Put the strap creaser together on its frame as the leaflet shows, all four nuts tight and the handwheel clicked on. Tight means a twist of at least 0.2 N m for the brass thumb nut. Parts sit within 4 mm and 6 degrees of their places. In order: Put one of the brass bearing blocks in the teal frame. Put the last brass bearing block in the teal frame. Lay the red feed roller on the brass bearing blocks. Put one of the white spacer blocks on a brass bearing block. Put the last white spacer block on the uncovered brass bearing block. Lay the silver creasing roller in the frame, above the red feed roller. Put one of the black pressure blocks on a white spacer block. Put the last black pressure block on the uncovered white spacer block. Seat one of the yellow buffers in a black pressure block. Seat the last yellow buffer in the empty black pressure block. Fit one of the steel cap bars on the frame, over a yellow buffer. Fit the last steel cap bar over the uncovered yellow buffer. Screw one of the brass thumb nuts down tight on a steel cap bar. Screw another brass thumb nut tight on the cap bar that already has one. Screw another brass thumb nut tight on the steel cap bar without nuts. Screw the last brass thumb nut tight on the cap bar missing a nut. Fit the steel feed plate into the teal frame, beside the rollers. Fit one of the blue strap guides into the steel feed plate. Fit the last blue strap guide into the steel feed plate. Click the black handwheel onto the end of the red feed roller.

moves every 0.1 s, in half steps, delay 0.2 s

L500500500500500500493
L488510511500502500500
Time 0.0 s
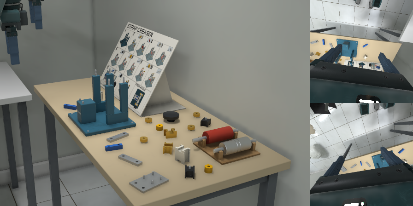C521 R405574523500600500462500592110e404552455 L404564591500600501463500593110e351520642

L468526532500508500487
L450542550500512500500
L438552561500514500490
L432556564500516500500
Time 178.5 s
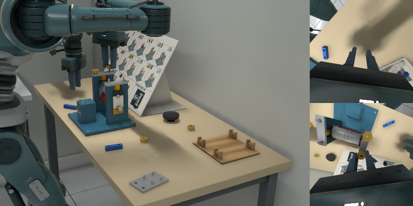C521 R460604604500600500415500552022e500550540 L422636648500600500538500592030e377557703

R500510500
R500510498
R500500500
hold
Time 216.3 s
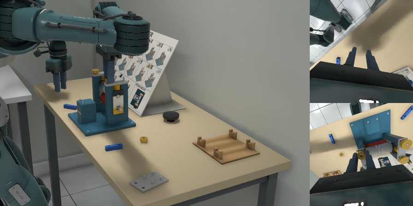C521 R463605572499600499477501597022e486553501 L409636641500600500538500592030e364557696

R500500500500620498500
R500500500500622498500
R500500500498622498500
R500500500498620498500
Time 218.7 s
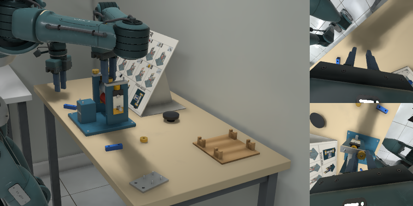C521 R463605572499600499464499407033e486555501 L409636641500600500538500592030e364557696

R498500500500380500500
R500500500500380500500
R500500500500380502500
R500500500500378502500
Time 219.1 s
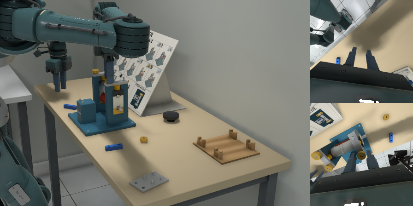C521 R463605572500600499539499408032e486554501 L409636641500600500538500592030e364557696

R500500500500378500500e500490502
R500500500500380500500
R500500500500380502500
R500500500500380502500
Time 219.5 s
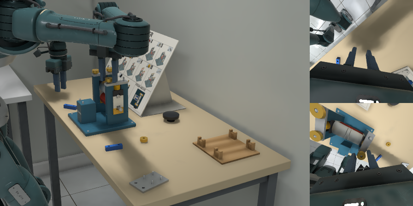C521 R463605572500600499599500483032e486553501 L409636641500600500538500592030e364557696

R500500500500380500500
R500500500500380500500
R500500500500378502500
R500500500500380502500e500492500
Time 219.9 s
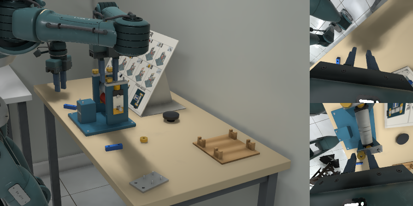C521 R463605572500600499582501557032e486554501 L409636641500600500538500592030e364557696

R500500500500380500500
R500500500500380500500
R500500500500378502500
R500500500498378502500
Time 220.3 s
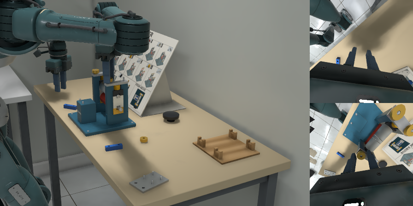C521 R463605572500600499497501600032e486553501 L409636641500600500538500592030e364557696

R500500500500380500500
R500500500500380500500e500496500
R500500500500380502500
R500500500500396502481
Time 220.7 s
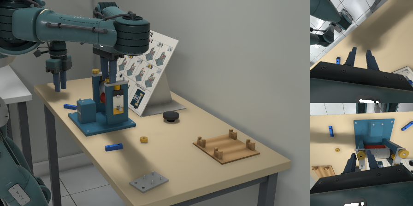C521 R463605572500600499428501569032e486553501 L409636641500600500538500592030e364557696

R500502500500478500500
R500500500500566498500e500498502
R500500500500612498500
R500500500500620498500
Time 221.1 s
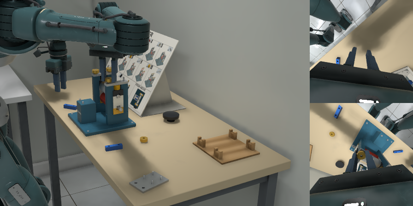C521 R463605572500600499407500536024e486553501 L409636641500600500538500592030e364557696

R500500500500620498500e500496502
R500500500500622498500
R500500500498622498500
R500500500498620498500
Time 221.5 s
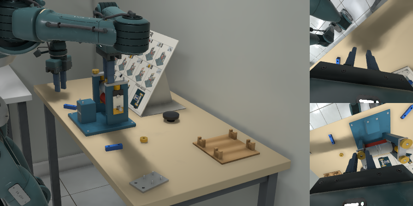C521 R463605572499600499467501594024e486553501 L409636641500600500538500592030e364557696

R500500500500620498500
R500500500500620498500
R500500500500620498500e500498502
R500500500500620498500
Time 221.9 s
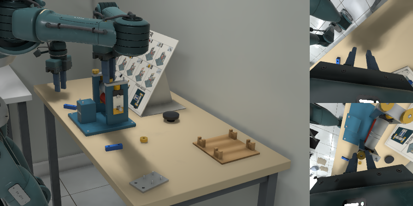C521 R463605572500600499561501579024e486554501 L409636641500600500538500592030e364557696

R500500502500620498500
R500500502500620498500
R500500502500620498500
R500500502500620498500e500500502
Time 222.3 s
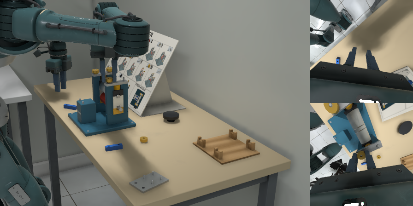C521 R463605572499600499600501503024e486554501 L409636641500600500538500592030e364557696

R500500502500620498500
R500502502500622498500
R500502502500622498500e500500502
R502502500499622496500
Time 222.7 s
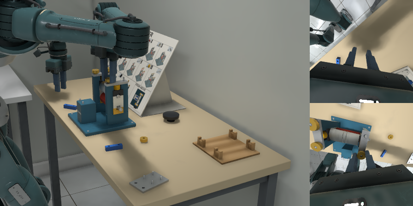C521 R463605572499600499566500425024e486555501 L409636641500600500538500592030e364556696

R502502500497620497500
R502502500498620498500
R502502500498622498500
R502502500498614498500e501500504
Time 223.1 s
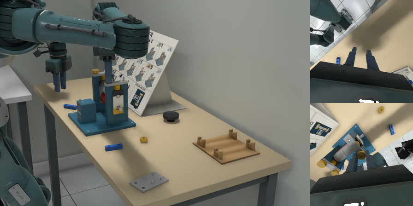C521 R463605572500600499484499401024e486555501 L409636641500600500538500592030e364557696

R502502500498572500500
R502502500500528500500
hold
hold
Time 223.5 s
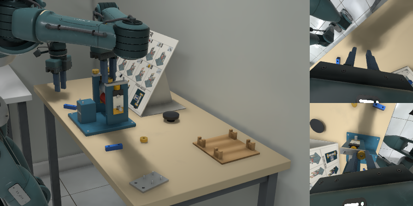C521 R463605572500600499435499424024e486556501 L409636641500600500538500592030e364557696

R502500500498450500514
R502500500498402500508
R500502500500380502500
R498500500500378502500e502490498
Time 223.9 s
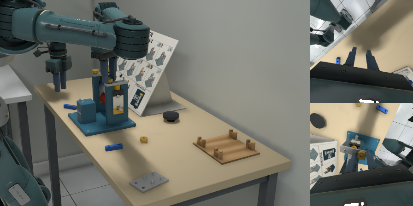C521 R463605572500600498464498407032e486555501 L409636641500600500538500592030e364557696

R500500500500378500500
R500500500500380500500
R500500500500380502500
R500500500500380502500
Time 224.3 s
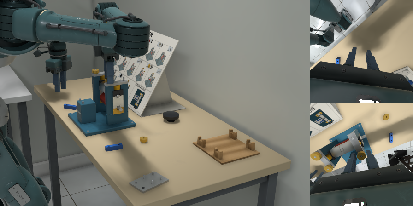C521 R463605572500600498540499408032e486554501 L409636641500600500538500592030e364557696

R500500500500378502500
R500500500500378502500
R500500500500380502500e500492500
R500500500500380500500
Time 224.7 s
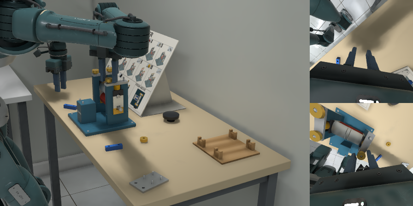C521 R463605572500600498596500473032e486554501 L409636641500600500538500592030e364557696

R500500500500380500500
R500500500500380502500
R500500500500380502500
R500500500500380502500
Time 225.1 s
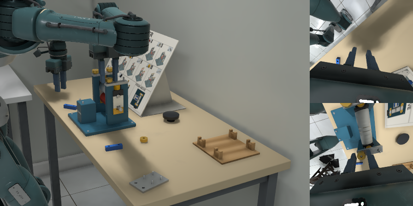C521 R463605572500600499575501566032e486554501 L409636641500600500538500592030e364557696

R500500500500378502500
R500500500500380502500e500494500
R500500500500382500500
R500498500500378500500
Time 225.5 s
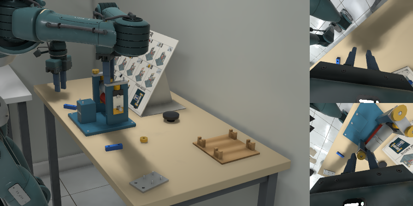C521 R463605572499600499508501600032e486554501 L409636641500600500538500592030e364557696

R500500500500380502500
R500500500500378502500
R500500500500380500500e500492502
R500500500500396500481
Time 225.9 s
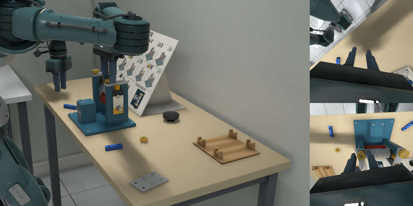C521 R463605572499600499421500561032e486553501 L409636641500600500538500592030e364556696

R500500500500478500500
R500500500500566500500
R500500500500612498500
R500500500500620498500
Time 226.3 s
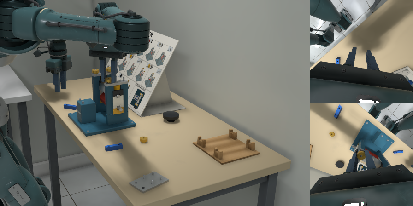C521 R463605572500600499411500545022e486552501 L409636641500600500538500592030e364557696

R500500500500620498500e500498502
R500500500500620498500
R500500500500620498500
R500500500500622498500
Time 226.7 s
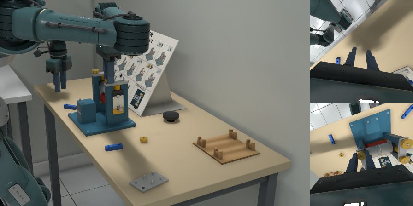C521 R463605572500600499477501597022e486553501 L409636641500600500538500592030e364557696

R500500500500620498500e500498502
R500500500500620498500
R500500500500620498500
R500500500500620498500
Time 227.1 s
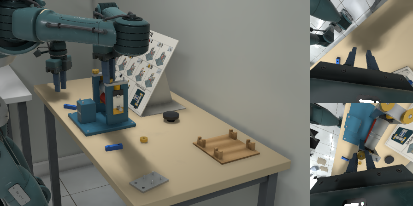C521 R463605572500600499561501579022e486553501 L409636641500600500538500592030e364557696

R500500500500620498500
R500500500500620498500e500496502
R500500500500622498500
R500500500500620498500
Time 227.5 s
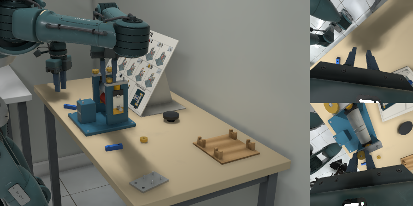C521 R463605572499600499600501503022e486554501 L409636641500600500538500592030e364557696

R500500500498622498500
R500500500498622498500
R500500500498622498500e501498504
R500498500500620498500
